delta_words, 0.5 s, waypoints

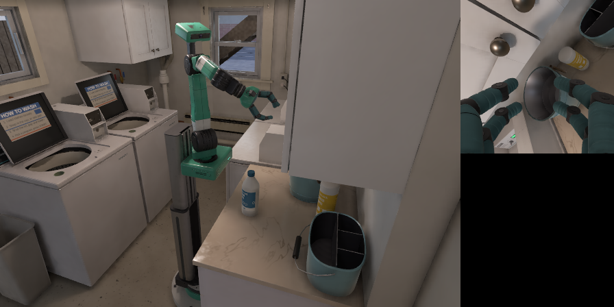R 175 389 1165, 85 53 -6, -49 75 -44, 45, tips 18 -32 146, 18 29 146, -18 29 146, -18 -29 146. Camera 909, 0 45 89, 100 1 0

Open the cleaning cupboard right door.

R right 2 up 28 near 71 tipaway 15 cw 20 tipright 25 open 1t500500500i500501500m500501500r500499500
